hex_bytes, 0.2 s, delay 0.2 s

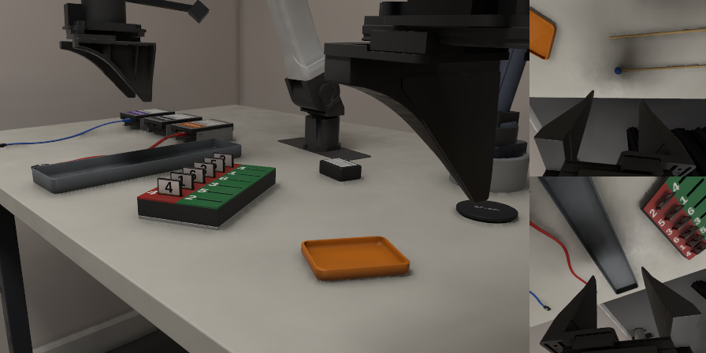R -180 79 732, -2 100 -5, 50 -3 -87, 75. L 138 77 232, 0 100 2, 51 2 -86, 75. Camera 202, 0 27 96, 100 0 0

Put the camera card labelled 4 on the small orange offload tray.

7EF8B48047D474A76B332800800800800800800000
